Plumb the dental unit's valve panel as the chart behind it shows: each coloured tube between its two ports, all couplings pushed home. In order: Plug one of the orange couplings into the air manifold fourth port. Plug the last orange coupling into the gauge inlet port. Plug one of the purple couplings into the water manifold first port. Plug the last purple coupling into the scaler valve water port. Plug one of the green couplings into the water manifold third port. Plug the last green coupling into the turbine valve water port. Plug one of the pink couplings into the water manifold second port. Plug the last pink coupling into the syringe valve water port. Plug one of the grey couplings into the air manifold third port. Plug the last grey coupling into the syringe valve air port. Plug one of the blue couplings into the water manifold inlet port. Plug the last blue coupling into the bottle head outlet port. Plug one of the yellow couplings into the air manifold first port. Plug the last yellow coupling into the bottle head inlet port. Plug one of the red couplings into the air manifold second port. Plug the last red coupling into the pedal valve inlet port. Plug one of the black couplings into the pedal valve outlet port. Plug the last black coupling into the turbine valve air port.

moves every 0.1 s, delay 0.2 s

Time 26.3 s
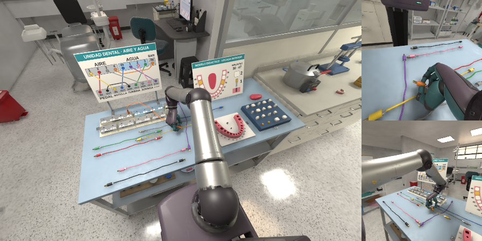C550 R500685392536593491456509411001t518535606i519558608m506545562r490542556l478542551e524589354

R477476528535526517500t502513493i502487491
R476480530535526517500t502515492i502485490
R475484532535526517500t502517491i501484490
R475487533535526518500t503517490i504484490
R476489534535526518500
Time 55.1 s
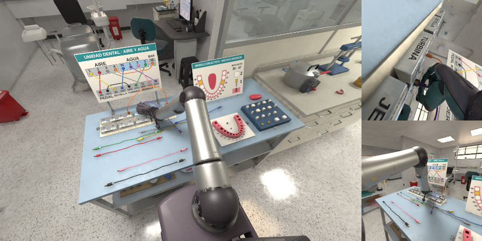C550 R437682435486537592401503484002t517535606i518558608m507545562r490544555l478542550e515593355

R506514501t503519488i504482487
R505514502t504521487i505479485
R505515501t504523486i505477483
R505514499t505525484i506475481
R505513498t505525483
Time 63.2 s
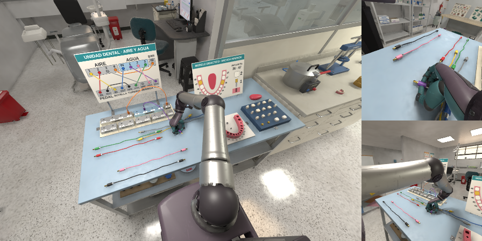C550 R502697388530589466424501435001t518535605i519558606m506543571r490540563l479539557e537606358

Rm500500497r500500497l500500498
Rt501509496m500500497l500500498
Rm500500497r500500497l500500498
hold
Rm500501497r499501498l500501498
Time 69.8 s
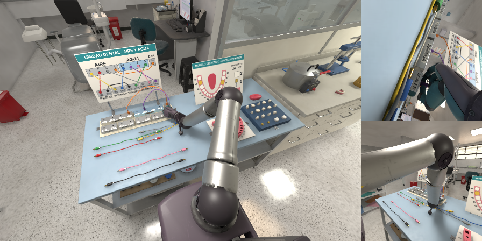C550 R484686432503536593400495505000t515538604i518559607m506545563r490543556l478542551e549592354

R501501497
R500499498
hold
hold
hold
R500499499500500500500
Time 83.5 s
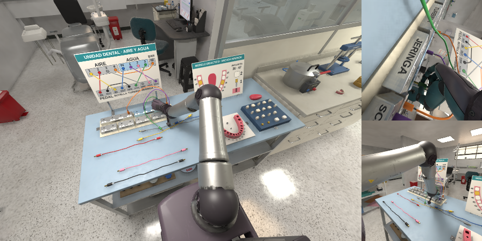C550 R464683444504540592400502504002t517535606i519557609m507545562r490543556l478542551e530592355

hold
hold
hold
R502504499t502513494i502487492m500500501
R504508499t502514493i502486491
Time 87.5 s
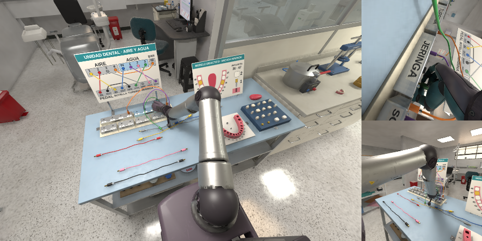C550 R464686444504540591400501504009t518529607i518564608m507544571r490540564l479540556e530594356

Rm500500502
R501499500501500501500m500500502
R501499500501500502500m499500502l500499501
R501497501501500503500
R500495501500500503500
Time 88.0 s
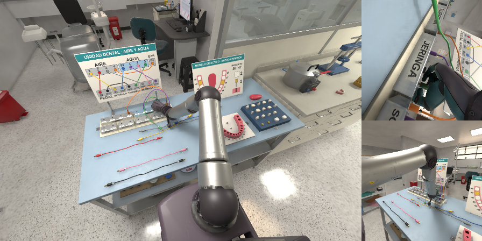C550 R464685444504540592400500504010t518529607i518565608m507543573r490540566l478540559e530594356

R499494501500500504500l501500500
R499494501
hold
R501497500500500501500
R501498499m500500499
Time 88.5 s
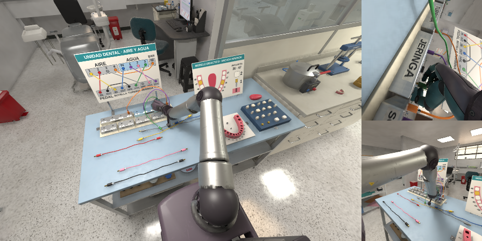C550 R464684445502540592400496504010t518530607i518565608m506543575r490540566l479539559e532595356

Rt499505500i500495500
hold
Ri501495500
Rt500499500i500495500
Rt500496500i500495500
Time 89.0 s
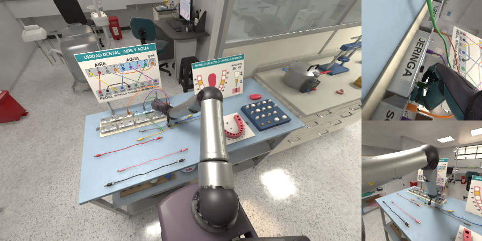C550 R464683445502540592400495504004t517533607i518561608m506543574r490540566l479539559e532594356

Rt501499499i500498499
Rt501506497i501495497m500500499r500501498l500500499
Rt501511495i502492495m501500497r500500497l500500497
Rt501512495i502490495r500500497
Ri502490495m500500497r500500497l501501497
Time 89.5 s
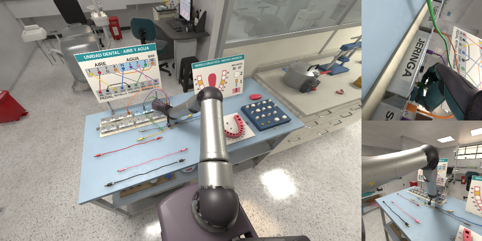C550 R464683445502540592400495504002t518533606i518558607m506543573r490540565l479539559e532594356

Rm500500497r500500497
Rm500500497r500500497l501501498
Rt501510495i501489494m500500497r500500497l500500498
hold
Rm500500497r500501497l500500498
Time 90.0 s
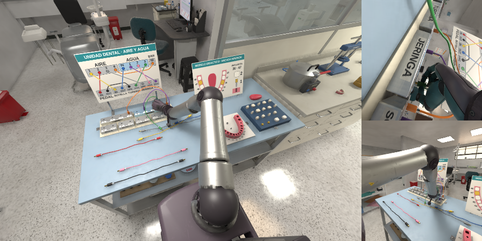C550 R464683445502540592400495504001t518535606i520557608m506543568r490540561l479540555e532594356

hold
hold
R502507499t502513493i503487492m500501498r499501499l500501499
R504513499t503522487i505479486m500502499
R505515497t504527482i506475481r500501499
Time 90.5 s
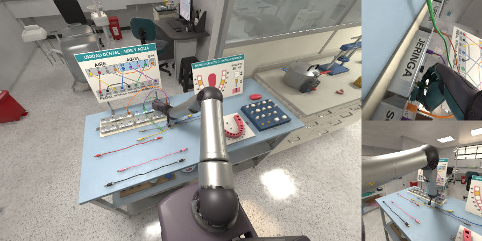C550 R464683445502540592400495504001t517535606i518557607m506543565r490541558l479540552e532595356

R506515496t505526482r500501499
R507513496t506525483m500500499l500501499
R507512498i506474480r500501499
R507511499
R506511501
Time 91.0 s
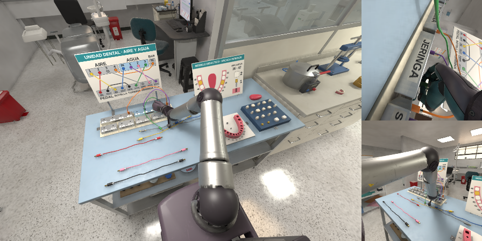C550 R465685445501539592400494504000t514538604i518559607m506545563r490542556l478542551e532597357

R504508501
R503507501
R501507500
R500507500
R500507498
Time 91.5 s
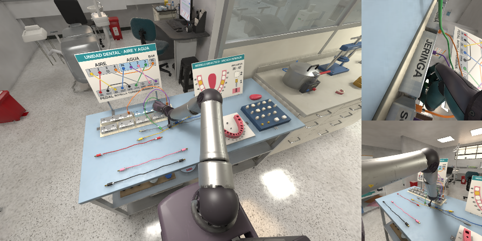C550 R465686446501539592400494504000t515538604i518559607m507545563r490543556l478542551e532598358

R501507497
R502507496
R504507496
R504507497
R504506499
R502503499
R500499499
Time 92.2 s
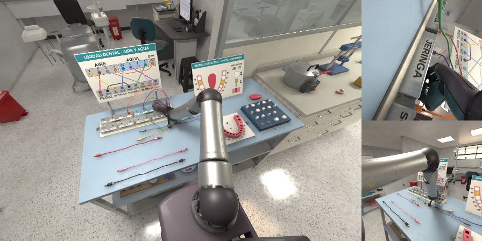C550 R465686445501539592400494504000t515538604i518559607m507545563r490543556l478542551e532597357

R500498499
hold
hold
hold
Rt505521486i505475483m500500501r500500501l500499501
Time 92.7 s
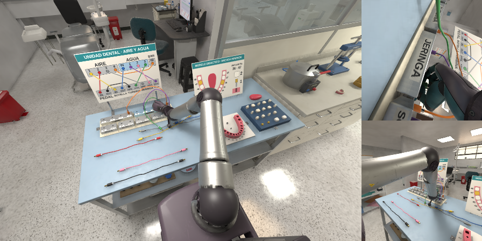C550 R465686445502540592400495504000t516538604i519559607m507545563r490543556l478542551e532596357

Rt504510496i503486492m500499505r500499502l501498502
Rt502497501i500501499m500499509r500498505l500499505
Rt501491503i499506500m500501508r500498508l500498505
Rt501491503i499507500m500500502r500499507
Rt501493501i499506500m500500502l500500502
Rt501498499i500502500m500500503r500500502l501500502
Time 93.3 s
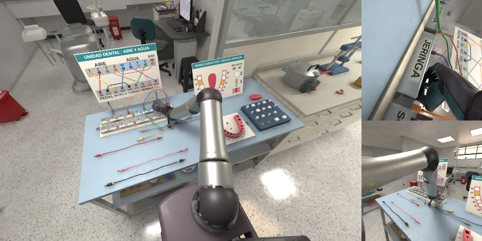C550 R465686445502540592400495504004t517534606i518561607m507544571r490541561l478540555e532596357

Rt500501499
R500497496i500499500m499500503l500500502
R500494490m499500503l500500502
R500488479e504484496
R500481467
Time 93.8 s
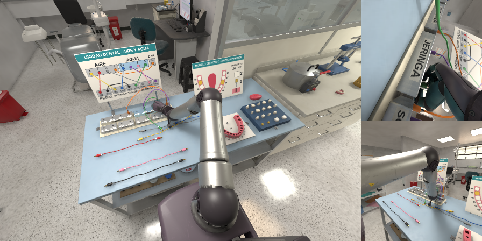C550 R465686444502540592400495504011t517529606i517566608m506544574r490540566l478539559e532595356

R500476458499498497500m501500500
R499473453496495490500
R499475456492491481500
R499480464488487472500
R499486472484485466500t500498500i500501500
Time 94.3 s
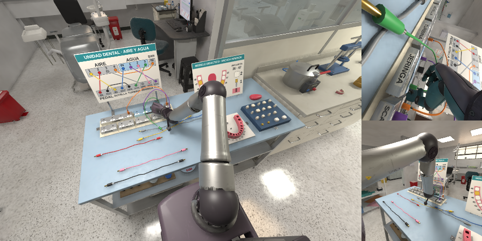C550 R464678430501541591400501501011t517529606i517566608m507544575r490540566l478539560e531579351

R500489476481484463500
R500489477479485463500
R501488477477486464500
R500488476474486466500e489499498
R501489475471486468500
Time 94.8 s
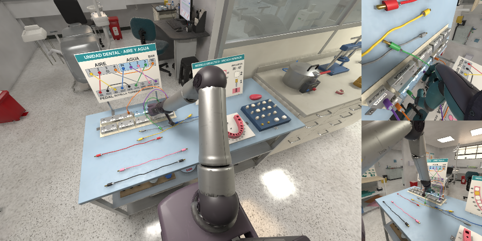C550 R464673418507560580414543475013t517527606i517566608m507544575r490540566l478539560e525563342

R500490472467486471500
R500492470464485475500
R500496469463484480500
R501502470462483485500
R502509474463482490500
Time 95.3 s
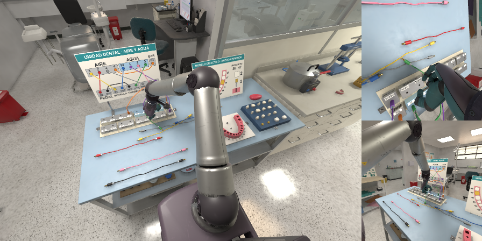C550 R465670406523582552445555437013t517527606i517567608m507544575r490540566l478539560e518570345

R502514479466483494500
R502518485470484497500
R502521489476486498500
R502523493482489499500
R503523495490493500500
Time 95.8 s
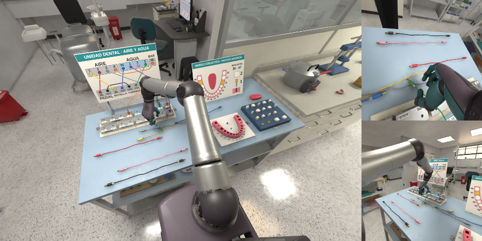C550 R465675396526596515470522407013t517527606i517567608m507544575r490540566l478539560e509591353

R503519497
hold
hold
R501501499500500500500
hold
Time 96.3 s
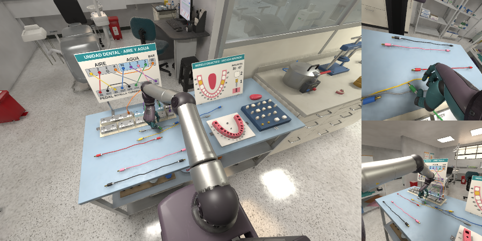C550 R466682394525597505478511403013t517527606i517567608m507544575r490540566l478539560e506600354

hold
R504507500500496498500
R507515500500492497500
R509523499500488495500
R510526500500487495500
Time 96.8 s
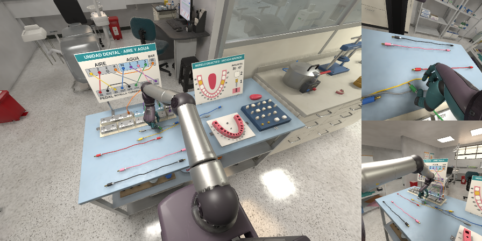C550 R466684394526596505480511403013t517527606i517567608m507544575r490540566l478539560e505602354

R508525500500489496500
R506521500500493497500
R504517500
R502512500
hold
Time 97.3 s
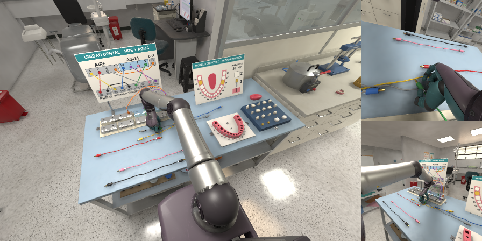C550 R469694395530595509495511401013t517527606i517567608m507544575r490540566l478539560e501609354

hold
R501502499
Rt500505500i500495500
hold
hold
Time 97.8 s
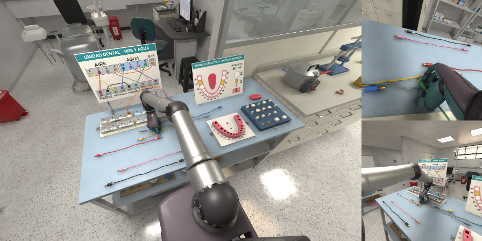C550 R469696395531595509495511401013t517527606i518567607m507544575r490540566l478539560e500611354

Ri500495500
Rt500501500
Rt500501500i500495500
Rt500503500i500495500
Rt500501500i500499500
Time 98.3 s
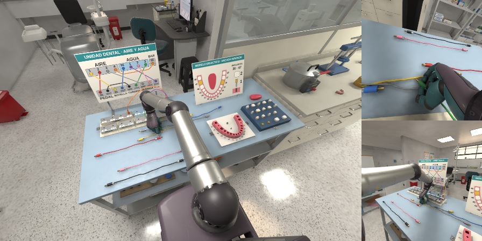C550 R469696395531595509495511401006t517532607i518562608m507544575r490540566l478539560e500611354

Rt501503498i501495498m499500498r500500499l500500499
Rt501507496i502491495m500500497r500500497l501500497
Rt501510495i502488494m500500497
Rm500500497r500500497l501501497
Rt501509496m500500497r500500497l501500498
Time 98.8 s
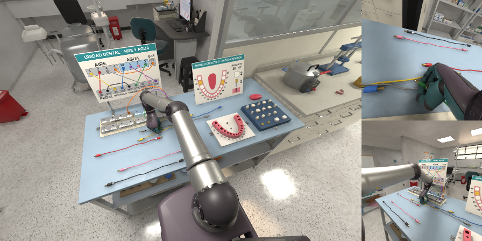C550 R469696395531595509495511401002t518535605i519559607m506544572r490540564l479539558e500611354

Rm500500497l500500498
Rm500500497r500500497l500500498
Ri502490495m500500497l500500498
Rm500500497r500500497l500501498
R502497500t502514493i503485492m500500497r499501498l500501498
